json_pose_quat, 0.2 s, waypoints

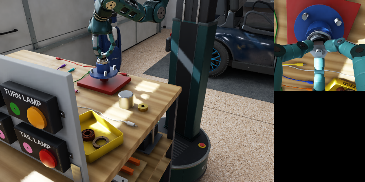R 491 -75 986, 0 0 -100, 8 100 0, 20, tips 0 -19 150, 16 9 150, -16 9 150. Base. Camera 1040 665 1308, -63 -61 -49, -70 72 0
{"arm": {"position": [0.491, -0.075, 0.986], "rotation": [0.001, -0.038, -0.999, 0.002], "gripper": 0.020, "thumb": [0.000, -0.019, 0.150], "index": [0.016, 0.009, 0.150], "middle": [-0.016, 0.009, 0.150]}, "base": [0.000, 0.000, 0.000]}

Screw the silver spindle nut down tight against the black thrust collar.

{"arm": {"position": [0.491, -0.075, 0.988], "rotation": [0.000, -0.037, -0.999, 0.002], "gripper": 0.000, "thumb": [0.000, -0.010, 0.147], "index": [0.004, 0.003, 0.144], "middle": [-0.005, 0.003, 0.144]}}
